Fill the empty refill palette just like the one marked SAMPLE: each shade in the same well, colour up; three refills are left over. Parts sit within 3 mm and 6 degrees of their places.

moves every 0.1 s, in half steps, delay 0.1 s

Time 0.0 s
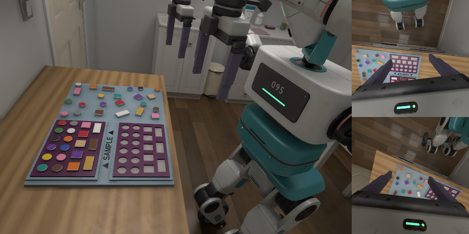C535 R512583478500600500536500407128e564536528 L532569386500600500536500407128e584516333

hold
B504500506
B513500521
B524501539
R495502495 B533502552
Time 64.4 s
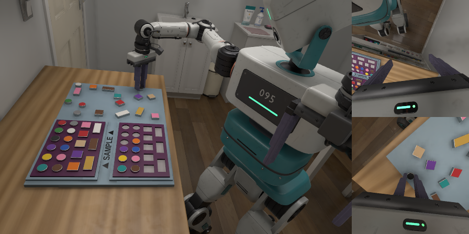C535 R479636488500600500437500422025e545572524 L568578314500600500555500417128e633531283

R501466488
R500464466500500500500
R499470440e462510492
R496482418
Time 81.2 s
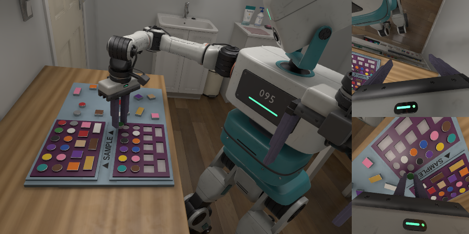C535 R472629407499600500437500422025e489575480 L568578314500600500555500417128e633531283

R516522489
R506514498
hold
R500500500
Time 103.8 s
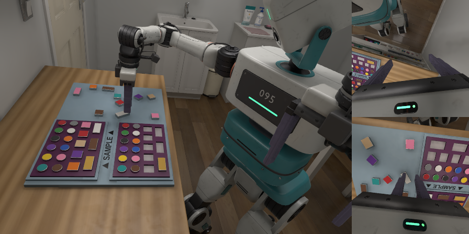C535 R473627433500600499507499400032e503575501 L568578314500600500555500417128e633531283

R444502591
R444504593502502502500
R444504591
R444504591500502502500
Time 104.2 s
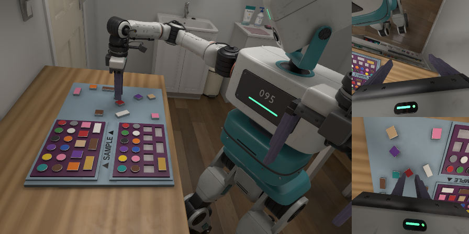C535 R462628450501600499506499400032e511574507 L568578314500600500555500417128e633531283

R446504589
R454508576502502502500
R461512558502502502500
R474512537
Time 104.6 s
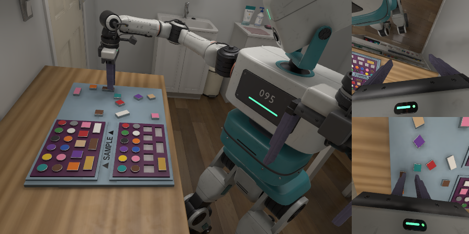C535 R450629472500600499504499400032e513574510 L568578314500600500555500417128e633531283

R487510521502502500500
hold
hold
hold
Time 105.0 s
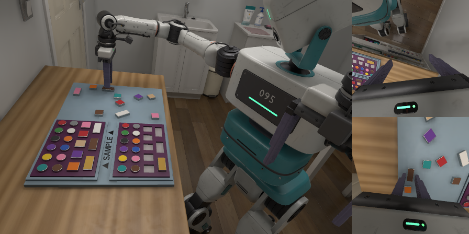C535 R446631477501600500503500400032e513574509 L568578314500600500555500417128e633531283

hold
R500516500
R498528500
R498526500
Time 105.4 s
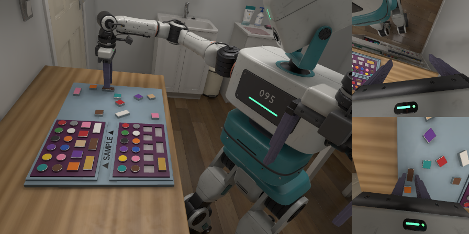C535 R446632477500600500503500400032e513574509 L568578314500600500555500417128e633531283

R500516500500498500483
hold
hold
hold
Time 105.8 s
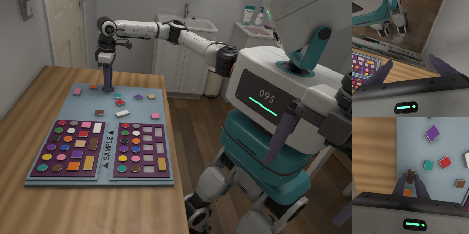C535 R446636477500600500504500400031e513574509 L568578314500600500555500417128e633531283

hold
hold
R502482498
R506466492
R519464475500514500500
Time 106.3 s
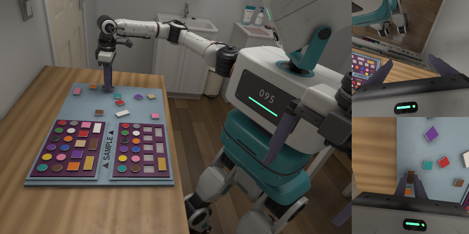C535 R446635477500600500504500400023e513574509 L568578314500600500555500417128e633531283

R532470454500528500500
R543482440500534500500
R551490429498534500500
R554496425498536498500
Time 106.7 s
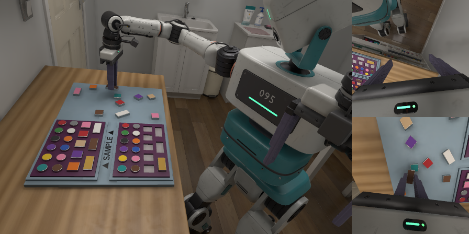C535 R454628466499600501484501401023e514574510 L568578314500600500555500417128e633531283

R555496425498536498500
R554498425498536498500
R555498425500536498500
R555498427500536498500
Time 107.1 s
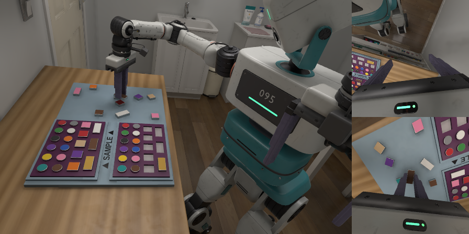C535 R465627450499600500458500409023e512574508 L568578314500600500555500417128e633531283

R554498425498536498500
R555500425498536500500
R555500427500536500500
R553500427500538498500e460504460
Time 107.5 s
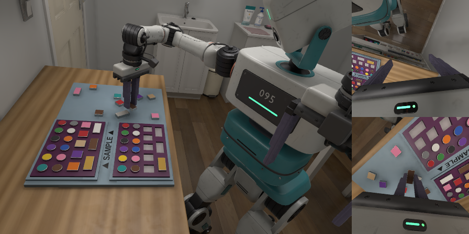C535 R477627434499600500435500424023e506576503 L568578314500600500555500417128e633531283

R552502425498538498500e460502452
R554502425498536500500e459502448
R554502425498536500500
R552502425498536498500
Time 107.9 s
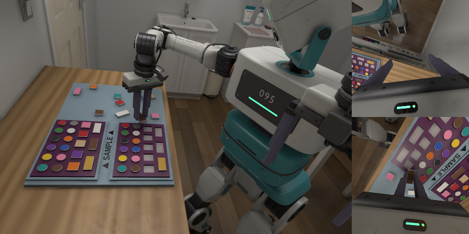C535 R489628418499600500417500445023e497577492 L568578314500600500555500417128e633531283

R554504425500536498500
R554504425500536500500
R553506427498536500500
R545508440498536500500
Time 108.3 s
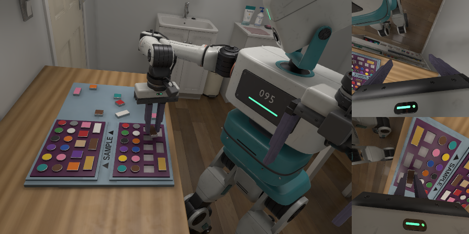C535 R501628401500600501405500469023e488578475 L568578314500600500555500417128e632531283

R534512452498532500500
R521518469498520498500
R509522488500510498500
R504514498
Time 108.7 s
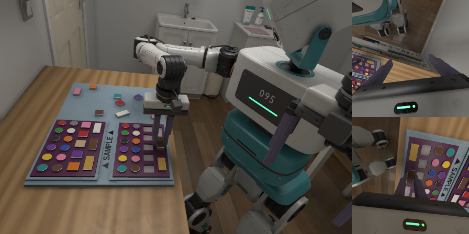C535 R507632393500600500401500488023e484580462 L568578314500600500555500417128e632531283

hold
hold
hold
R498508500
R498514500
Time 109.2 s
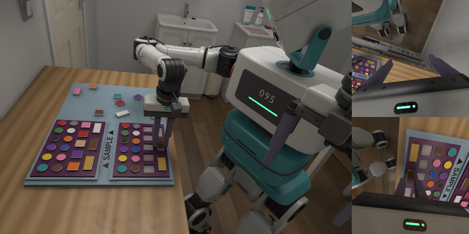C535 R508633392500600500401500489023e484581462 L568578314500600500555500417128e633531283

R500512500
hold
hold
hold
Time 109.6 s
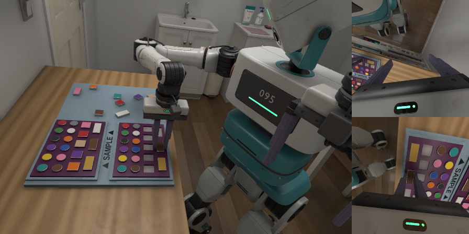C535 R508635392500600500401500489023e484582462 L568578314500600500555500417128e633531283

R500500500500500500510
R500500500500500500505
hold
hold
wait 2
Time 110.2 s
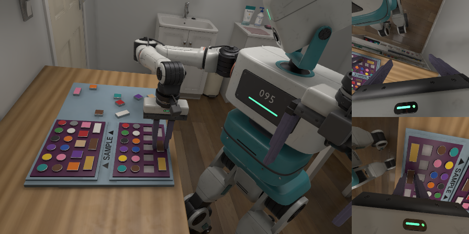C535 R508635392500600500401500489028e484582462 L568578314500600500555500417128e633531283

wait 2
R500482500
R496468504500498500532
R481468521500490500500
R462478540500480500500
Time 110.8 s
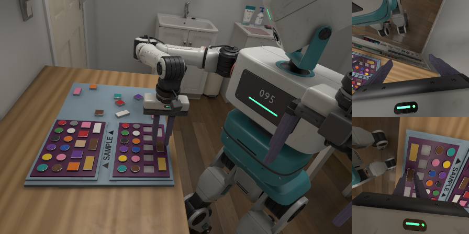C535 R507631393500600500401500488028e484580462 L568578314500600500555500417128e633531283

R449486557500476500500
R439492567500474500500
R435496569500474500500
R435498569500474500500
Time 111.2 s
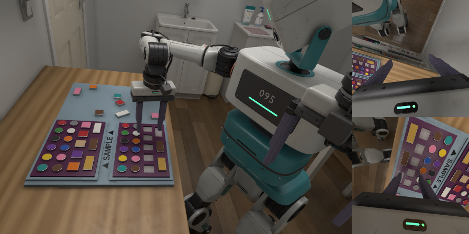C535 R495628406500600500405500469060e488579477 L568578314500600500555500417128e633531283

R435500569502474502500
R435502569502474502500
R435504569500474500500
R437506567500474500500
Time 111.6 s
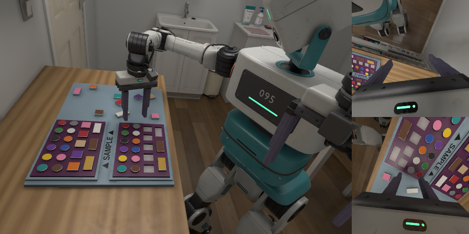C535 R481628421500600500413500451060e496578491 L568578314500600500555500417128e633532283

R447510559500476502500
R458512546502478502500
R473512529502486502500
R485510515500494502500
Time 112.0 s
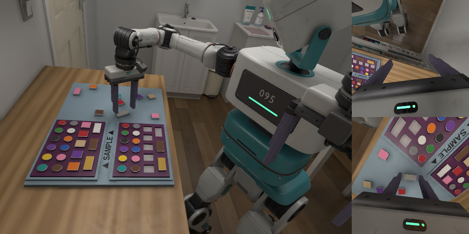C535 R470630433500600500422500437060e502577499 L568578314500600500555500417128e633532283

R494504506
hold
hold
R500516500
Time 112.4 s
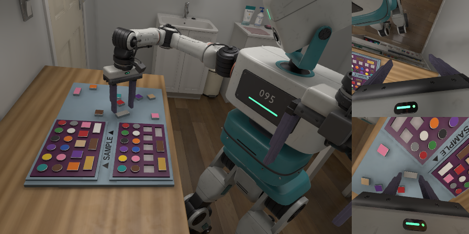C535 R469631434500600500423499436060e503577500 L568578314500600500555500417128e633531283

R500530500
R500526500
R500514500500500500483
R500506500
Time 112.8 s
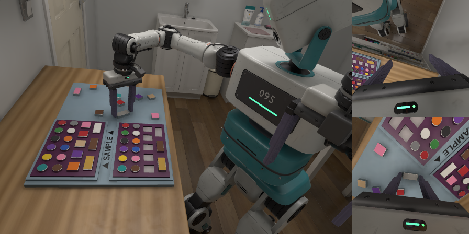C535 R469636434500600500423499436060e503578500 L568578314500600500555500417128e633531283

hold
R500500500500498500500
hold
hold
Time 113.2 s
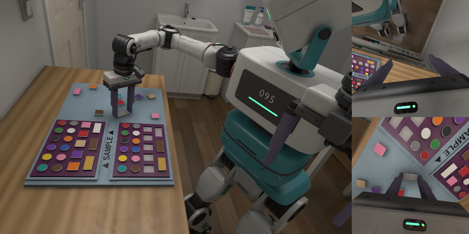C535 R469636434500600500424500435051e503578500 L568578314500600500555500417128e633531283

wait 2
R502482498500500500490
R506466496500498500500
R518464489500486500500e492486494
R531472482502472500500e494490492
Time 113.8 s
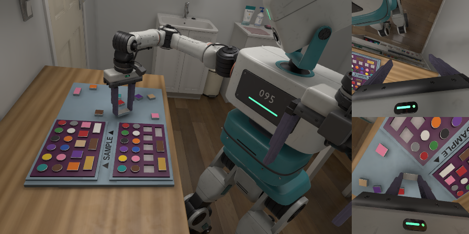C535 R469632434500600500424499435051e503577500 L568578314500600500555500417128e633531283

R541482474500464500500
R549492472500462498500
R551496470500464498500
R551498470500464500500
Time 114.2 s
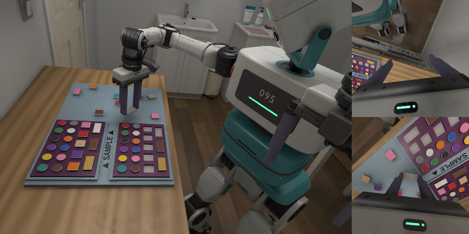C535 R478628429500600500442500418051e501576498 L568578314500600500555500417128e633531283

R551498470500462500500
R551500470500462498500
R551502470500464498500
R553502469500464498500
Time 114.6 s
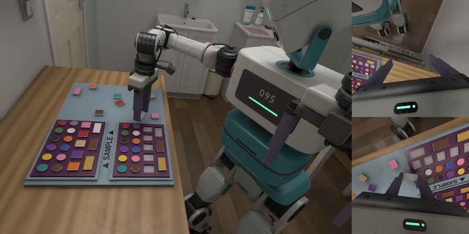C535 R488628423499600500464500407051e498577495 L568578314500600500555500417128e633531283

R553502469500464500500
R549504472500464500500
R543508474500464498500
R533512480500468498500
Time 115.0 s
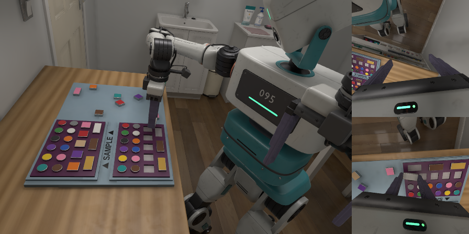C535 R499628416499600500491500400051e494578488 L568578314500600500555500417128e633531283

R519518489500480500500e493502488
R510520496498490500500
R504512498
hold
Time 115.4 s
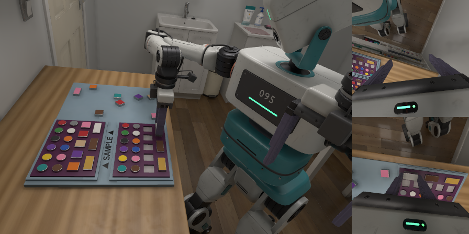C535 R505632413499600500511500401051e492579485 L568578314500600500555500417128e633532283

hold
R500508500
R498516500
R498512500
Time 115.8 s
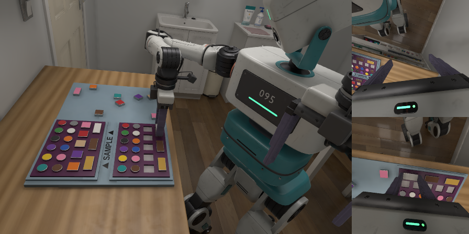C535 R505633412500600499511500401051e493579486 L568578314500600500555500417128e633532283

R500504500
hold
hold
R500500500502500500510
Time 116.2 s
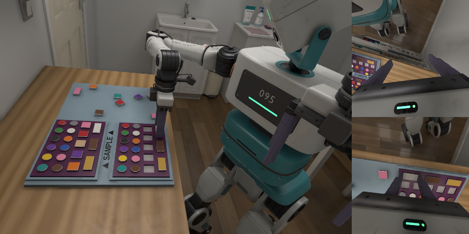C535 R505635412500600499511499401051e493580486 L568578314500600500555500417128e633532283

R500500500502500500505
hold
hold
hold
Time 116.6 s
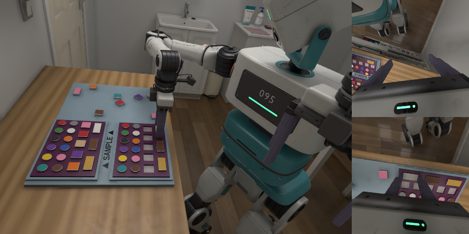C535 R505635412500600500511500401056e492580485 L568578314500600500555500417128e633532283

hold
hold
hold
R500482500
R496468502500502500482
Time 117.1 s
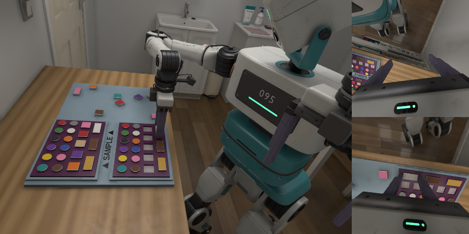C535 R505635413500600500511500401056e492580485 L568578314500600500555500417128e633532283

R481470517500514500500
R462480534500528500500
R446488547500536500500
R436494553500538500500
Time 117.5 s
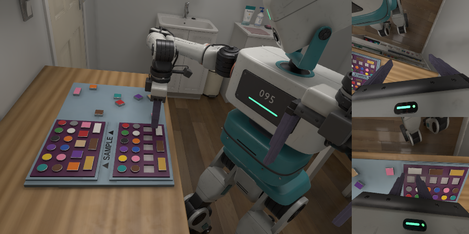C535 R501629416500600500501500400040e495578489 L568578314500600500555500417128e633532283

R435496555500538500500
R435496557500536500500
R433498557500536500500
R433498555500538502500
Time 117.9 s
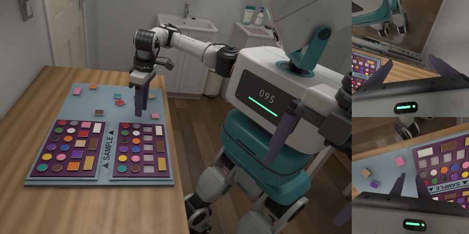C535 R485628430501600500469500405038e503576500 L568578314500600500555500417128e633532283

R433498555502538502500
R433498557502538502500
R435500557500536500500
R435500555500536502500
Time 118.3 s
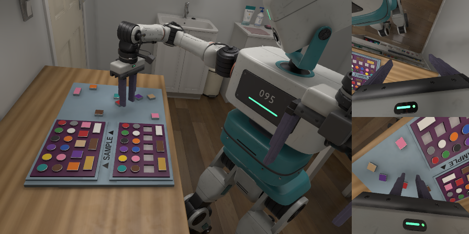C535 R472627440500600500446500416038e508575505 L568578314500600500555500417128e633532283

R433500555502538502500
R433500555502538502500
R435502555500536502500
R435504557500536502500
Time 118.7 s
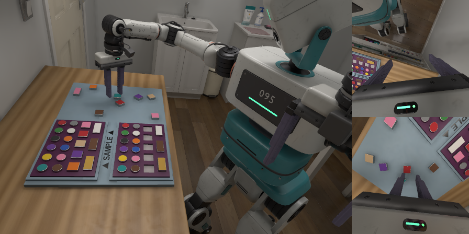C535 R458627453500600500425500434038e509575506 L568578314500600500555500417128e633532283

R433504557500538500500
R433504555502538500500
R433504555502536502500e481500483
R436504553502536502500e479498481
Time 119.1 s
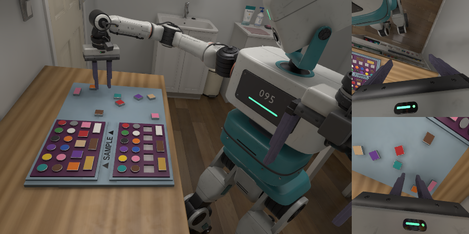C535 R441628467501600499408501461038e506576503 L568578314500600500555500417128e633532283

R444506547502534502500e479498479
R454510536502530502500
R469510522500520502500
R484510511500510502500
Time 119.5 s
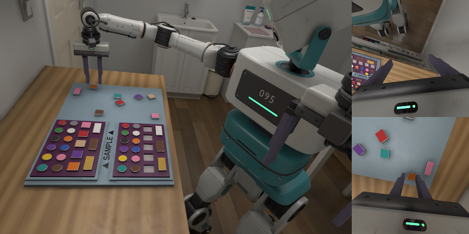C535 R430630476501600500401501484038e501576498 L568578314500600500555500417128e633532283

R494506504
hold
hold
R500514500
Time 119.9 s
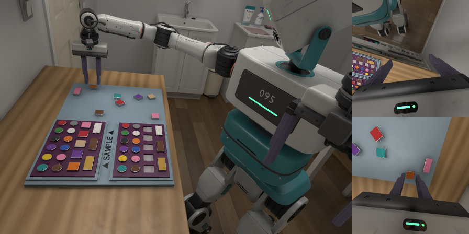C535 R429631477500600500401500487038e500576497 L568578314500600500555500417128e633531283

R500528500
R500526500
R500516500500500500483
hold
